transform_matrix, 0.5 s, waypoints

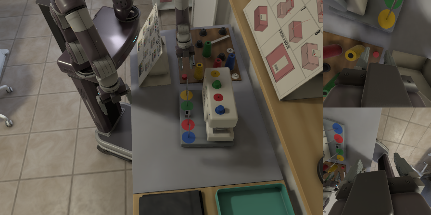R 275 -328 378, 0 0 -100, -64 -76 -1, 94. L 389 166 132, 21 -30 -93, -86 -50 -4, 45. Base. Camera 696 -778 1226, -25 49 -83, 92 39 -5
right matrix: 0.764 -0.645 0.004 0.275 -0.645 -0.764 0.004 -0.328 0.000 -0.005 -1.000 0.378; gripper: 0.094
left matrix: 0.456 -0.865 0.212 0.389 -0.814 -0.501 -0.295 0.166 0.361 -0.038 -0.932 0.132; gripper: 0.045
base: 0.000 0.000 0.000

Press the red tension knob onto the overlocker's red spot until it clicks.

right matrix: 0.764 -0.645 0.004 0.275 -0.645 -0.764 0.003 -0.328 0.001 -0.005 -1.000 0.378
left matrix: 0.461 -0.873 0.162 0.375 -0.821 -0.488 -0.296 0.189 0.337 0.004 -0.942 0.064
